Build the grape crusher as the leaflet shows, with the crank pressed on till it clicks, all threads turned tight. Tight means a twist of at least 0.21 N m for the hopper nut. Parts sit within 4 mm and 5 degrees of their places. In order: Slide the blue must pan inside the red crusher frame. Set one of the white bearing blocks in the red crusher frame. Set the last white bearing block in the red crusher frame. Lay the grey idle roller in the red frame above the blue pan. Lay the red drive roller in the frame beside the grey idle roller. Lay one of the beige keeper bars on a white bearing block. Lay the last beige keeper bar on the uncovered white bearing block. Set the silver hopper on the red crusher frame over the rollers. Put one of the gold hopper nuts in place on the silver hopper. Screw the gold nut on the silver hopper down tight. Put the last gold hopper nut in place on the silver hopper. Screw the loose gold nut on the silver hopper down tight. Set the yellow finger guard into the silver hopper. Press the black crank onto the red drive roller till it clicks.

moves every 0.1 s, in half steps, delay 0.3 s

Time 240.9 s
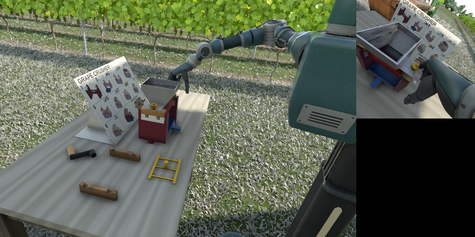C529 R507594491497599484400499507066t515494625i511607622m506543574r490540566l479539560e612521501

R512498487i503489504
R513498485i504487505
R512498479i505485506e502496500
R506498478i505490504
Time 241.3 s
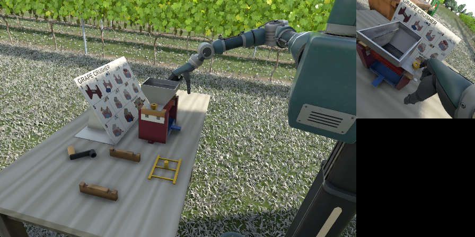C529 R509594491497599484400499508067t515494625i510609620m506543574r490540566l479539560e614521501

R499498478
R498500480i505499501
R497500486i501504500
R498500488i500506499
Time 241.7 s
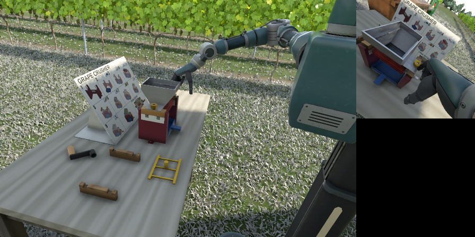C529 R511594488497599484400499508059t515494625i514593626m506543574r490540566l479539560e614520501

R496498489i499507499
R491498488i499507498
R488498490i500508498
R486498493i500510497
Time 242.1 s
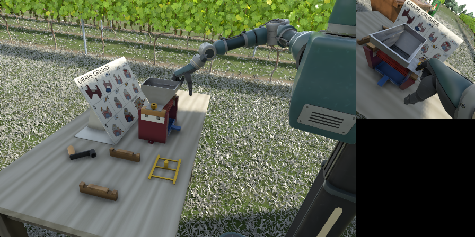C529 R510594485498599484400499507059t515494624i516594627m506543574r490540566l479539560e613520501

R487498495i500515496
R485498497i500516495
R488496502i498513495
R489498506i497509496
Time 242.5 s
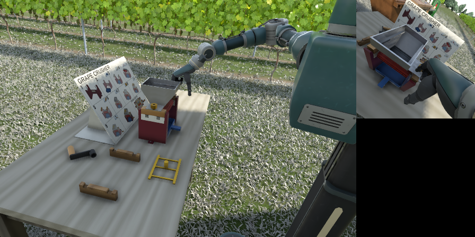C529 R508594484498599484400499507060t515494624i516594627m506543574r490540566l479539560e611520501

R491500508i497505497
R494498509i497504497
R496498511i497503497
R497500515i496503497
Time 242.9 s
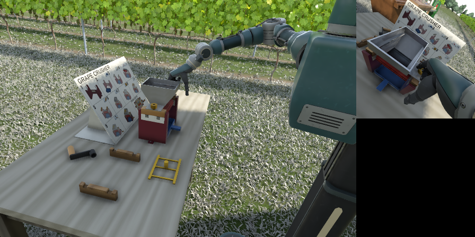C529 R505594484498599484400499506064t515494624i517603625m506543574r490540566l479539560e608520501

R497500517i495504496
R499500516i495506496
Ri495503496
Ri498500499
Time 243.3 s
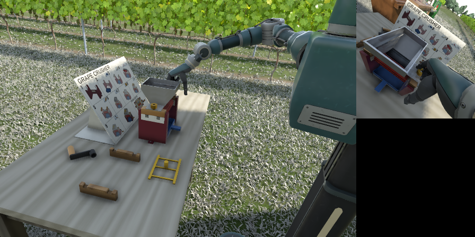C529 R504594485498599484400499505063t515494625i518602625m506543574r490540566l479539560e608520501

Ri499500500
Ri501496502
Ri501494503
Ri502494503
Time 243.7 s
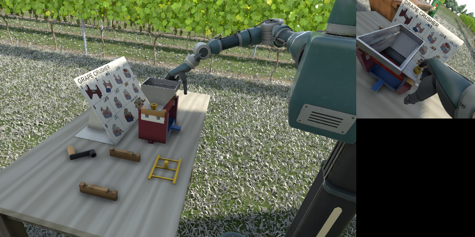C529 R504594488498599484400499507066t515494625i512608621m506543574r490540566l479539560e608520501

R501500496i502493503
Ri503492503
R503500493i503491504
Ri503490504
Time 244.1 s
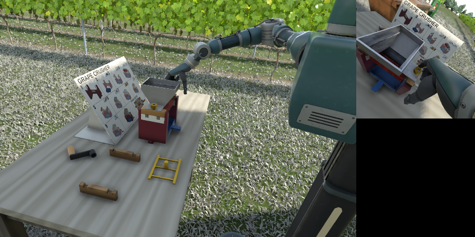C529 R504593488497599484400498507065t515494625i513605623m506543574r490540566l479539560e608520501

Ri503489504
R501502494
R489502496i503489503
R479502498500500498500i503488503
R475500497500504498500e471492496
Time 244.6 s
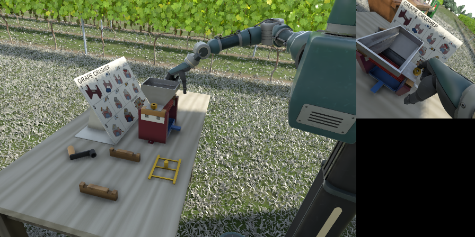C529 R503593488497599484400498508064t515494625i514604624m506543574r490540566l479539560e608520501

R474498495502508498500i501497500
R473494495502508500500i500500499
R475494497500508500500i499509498
R487496497i498511497
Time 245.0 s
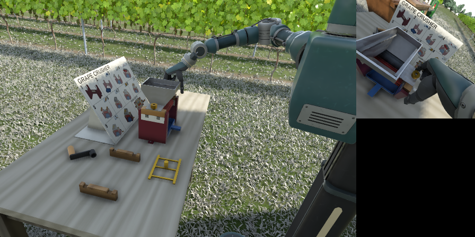C529 R499593488497599484401499510057t515494624i517589628m506543574r490540566l479539560e602518500

Ri499511497
R501498496
hold
hold
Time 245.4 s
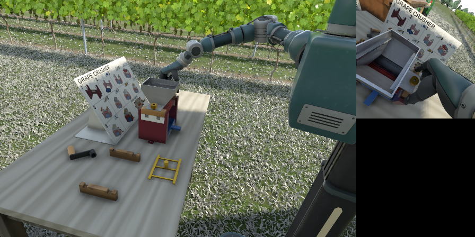C529 R495592488497599484401499514059t515494624i516593627m506543574r490540566l479539560e599518500

hold
R502500498
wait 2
R502498498
hold
Ri499507498
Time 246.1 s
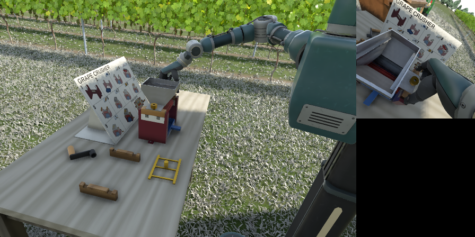C529 R495592488497599484401499514060t515494624i516595627m506543574r490540566l479539560e599518500

Ri500507498m500500502
Rt500498500i503506499m499501516
Rt500496499i506506499m498518538
Rt500495499i506507499m499551546
Rt500496499i505504499m501555532
Rt500497499m501539511
